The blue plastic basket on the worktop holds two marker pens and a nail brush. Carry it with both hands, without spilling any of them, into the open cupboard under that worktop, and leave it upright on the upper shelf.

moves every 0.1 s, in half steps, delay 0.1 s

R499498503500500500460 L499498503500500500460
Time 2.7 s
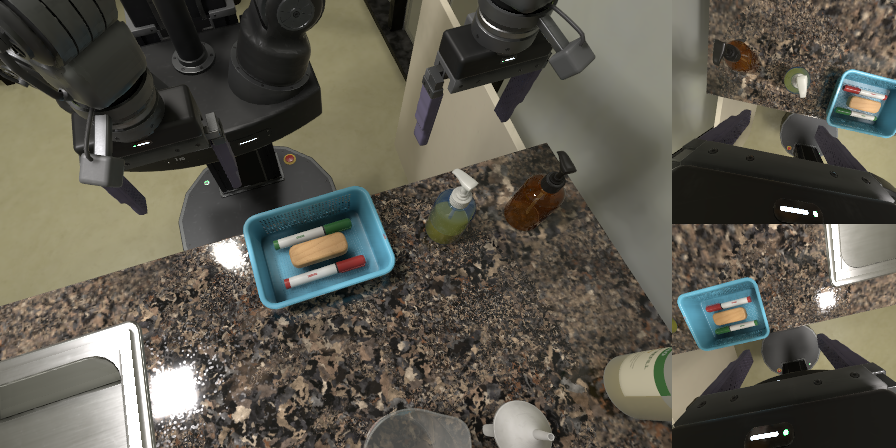C567 R451615310500600500405500469110e380539355 L541615335500600500405500469110e488538400

R500494500497500499460 L496494499497500499460
R502488499495500498460 L490488497493500498460
R504478499489502493500 L481476494487500498460
R509464497481502490500 L471464489480498499460
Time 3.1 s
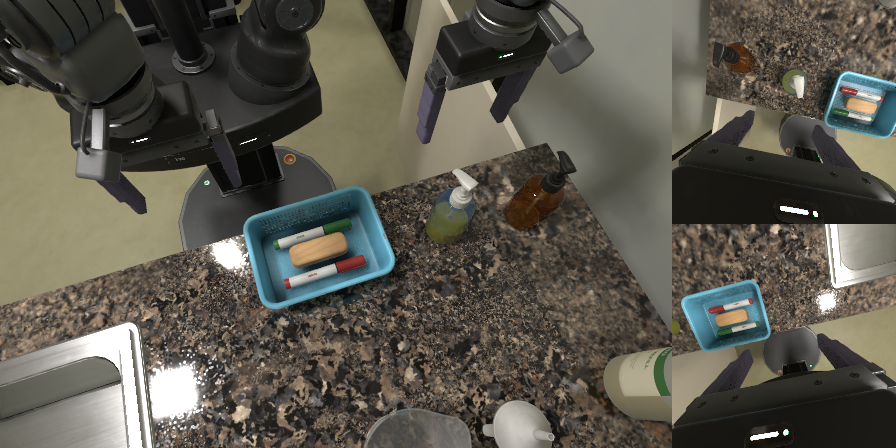C567 R452612309502600496405501470110e378539356 L539612334501600495405499469089e483537401

R513450495474502486500 L462452484473498497460
R516444492471502485460 L459444481466498495460
R518440491469502484460 L456438478464496496460
R518438491469502484460 L454436478464496496500e431510538
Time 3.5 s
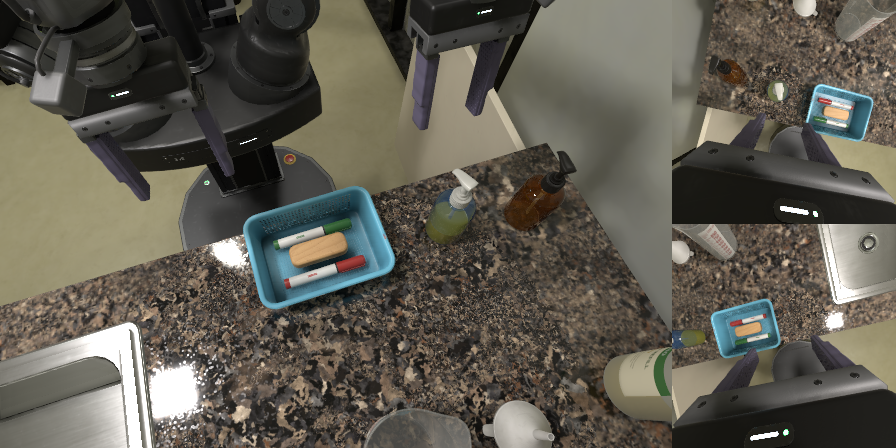C567 R455602308512597478405505470085e372539360 L532602330504597475405495468058e472537406

R518438491469502484460 L454436478464498496500e435514538
R518438491469504484460 L456438478464498496500e445518541
R518436491468504482500 L457438479465498498500e450520543
R519434493468502482500 L457436479465498498500
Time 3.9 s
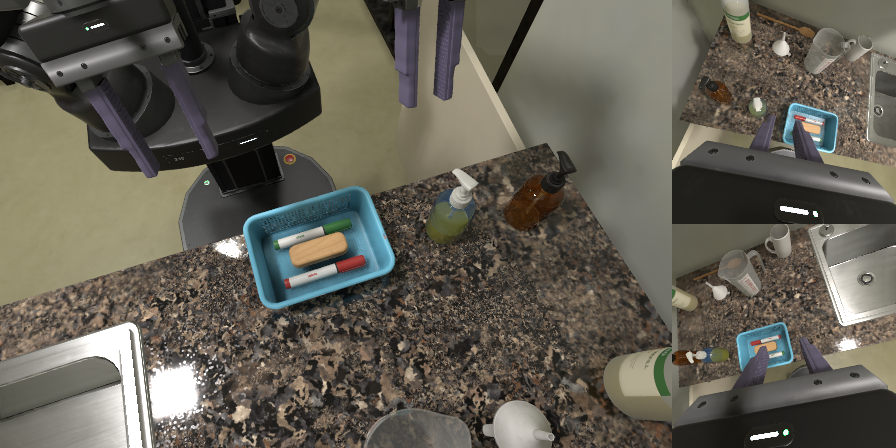C567 R459589306523587456405510471049e365540363 L522588325508586450406490468031e457540415

R516440492469502485500 L459440481469498496500
R517448494474502486500 L464446483471498496500
R513460493480502490500 L474460486478498497500
R507472495487502494500 L482474492487498498500
